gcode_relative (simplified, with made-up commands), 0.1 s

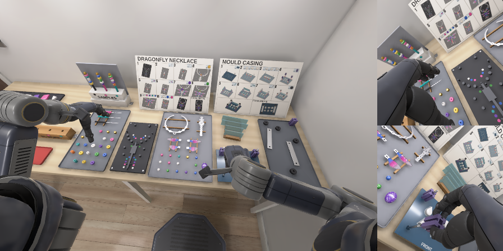R 338 -128 131, 1 -15 -99, 100 5 1, 17, tips 15 30 124, 24 62 125, 6 62 126, -11 43 56, -22 42 51. L 404 369 230, 0 0 -100, -100 0 0, 96, tips 15 12 123, 21 -106 124, 4 -106 125, -13 -107 122, -28 -104 102. Base. Camera 107 8 663, 60 5 -80, 9 -100 0

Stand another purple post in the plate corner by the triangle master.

T1 G91 G1 X-0.2 Y0.6 Z0.7 A0.0 B0.0 C0.0 S2.0
